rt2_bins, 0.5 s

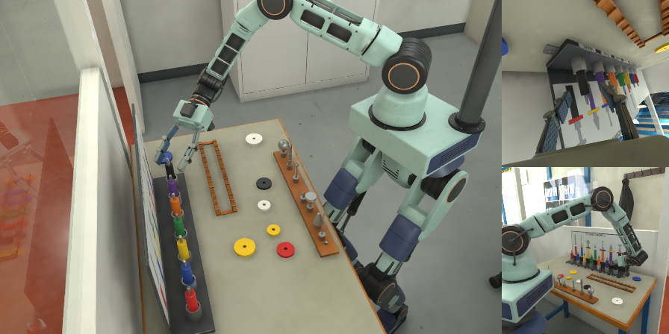R 562 -326 98, 78 46 -43, -50 86 1, 67. Base. Camera 891 630 946, -39 -63 -67, -83 56 -4

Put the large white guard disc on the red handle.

0 106 118 136 123 125 136 131 128 128 128
